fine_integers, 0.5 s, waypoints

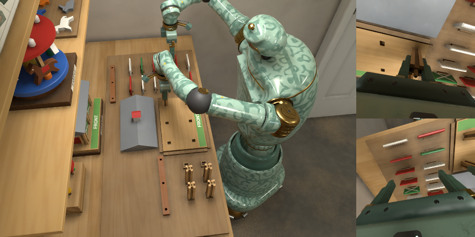R 444 -304 197, 0 0 -100, 0 100 0, 110. L 496 -88 105, 1 0 -100, -1 -100 0, 25. Base. Camera 540 874 1193, -7 -60 -80, -99 11 0
44360,-30449,19719,-4,31380,28,11000,49632,-8793,10501,-31390,86,-209,2542,0,0,0

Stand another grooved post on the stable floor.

44355,-30459,19718,-4,31379,25,11000,49594,-8814,9944,-31387,88,-180,1543,-1,1,0
